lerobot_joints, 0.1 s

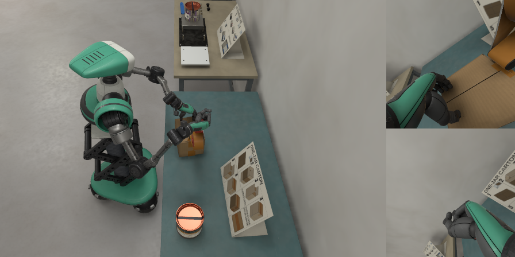R joints 24 34 30 122 76 -64 87, 505 -313 1231, 45 88 16, 89 -42 -21, 0, tips 35 65 102, 20 42 63, 5 40 64, -10 36 60, -23 34 59. L joints 74 6 -74 101 30 -101 78, 462 -110 932, 1 -1 -100, -100 1 -1, 56, tips 14 -12 124, 21 -83 125, 4 -83 125, -12 -85 121, -27 -87 109. Torso joints 237. Base. Camera 194 -1206 2209, 17 62 -77, 97 -22 4
{"right_j1.pos": 24.0, "right_j2.pos": 33.7, "right_j3.pos": 30.5, "right_j4.pos": 122.2, "right_j5.pos": 76.0, "right_j6.pos": -64.4, "right_j7.pos": 87.1, "right_grip.pos": 0, "right_thumb_x.pos": 34.6, "right_thumb_y.pos": 64.9, "right_thumb_z.pos": 102.3, "right_index_x.pos": 20.2, "right_index_y.pos": 42.1, "right_index_z.pos": 63.5, "right_middle_x.pos": 5.4, "right_middle_y.pos": 40.4, "right_middle_z.pos": 63.8, "right_ring_x.pos": -9.8, "right_ring_y.pos": 36.5, "right_ring_z.pos": 60.2, "right_little_x.pos": -22.7, "right_little_y.pos": 34.3, "right_little_z.pos": 58.6, "left_j1.pos": 74.0, "left_j2.pos": 6.3, "left_j3.pos": -74.1, "left_j4.pos": 101.2, "left_j5.pos": 30.3, "left_j6.pos": -101.2, "left_j7.pos": 78.5, "left_grip.pos": 59, "left_thumb_x.pos": 14.5, "left_thumb_y.pos": -11.8, "left_thumb_z.pos": 124.1, "left_index_x.pos": 20.6, "left_index_y.pos": -82.7, "left_index_z.pos": 125.3, "left_middle_x.pos": 4.3, "left_middle_y.pos": -83.3, "left_middle_z.pos": 124.7, "left_ring_x.pos": -12.5, "left_ring_y.pos": -85.1, "left_ring_z.pos": 121.3, "left_little_x.pos": -27.3, "left_little_y.pos": -87.3, "left_little_z.pos": 109.2, "t1.pos": 236.7, "forward.pos": 0.0, "left.pos": 0.0, "turn_left.pos": 0.0}

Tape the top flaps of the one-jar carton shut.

{"right_j1.pos": 25.2, "right_j2.pos": 35.9, "right_j3.pos": 28.0, "right_j4.pos": 123.9, "right_j5.pos": 73.6, "right_j6.pos": -65.0, "right_j7.pos": 88.8, "right_grip.pos": 0, "right_thumb_x.pos": 34.0, "right_thumb_y.pos": 65.9, "right_thumb_z.pos": 101.9, "right_index_x.pos": 20.1, "right_index_y.pos": 42.2, "right_index_z.pos": 63.2, "right_middle_x.pos": 5.4, "right_middle_y.pos": 41.2, "right_middle_z.pos": 63.5, "right_ring_x.pos": -9.8, "right_ring_y.pos": 43.1, "right_ring_z.pos": 50.9, "right_little_x.pos": -22.2, "right_little_y.pos": 41.0, "right_little_z.pos": 44.2, "left_j1.pos": 73.8, "left_j2.pos": 6.3, "left_j3.pos": -74.3, "left_j4.pos": 101.0, "left_j5.pos": 30.3, "left_j6.pos": -101.1, "left_j7.pos": 78.5, "left_grip.pos": 61, "left_thumb_x.pos": 15.4, "left_thumb_y.pos": -10.7, "left_thumb_z.pos": 124.4, "left_index_x.pos": 20.8, "left_index_y.pos": -83.1, "left_index_z.pos": 125.4, "left_middle_x.pos": 4.3, "left_middle_y.pos": -83.0, "left_middle_z.pos": 125.2, "left_ring_x.pos": -12.5, "left_ring_y.pos": -85.4, "left_ring_z.pos": 121.3, "left_little_x.pos": -27.4, "left_little_y.pos": -87.6, "left_little_z.pos": 109.0, "t1.pos": 236.7, "forward.pos": -0.1, "left.pos": -0.1, "turn_left.pos": 0.0}
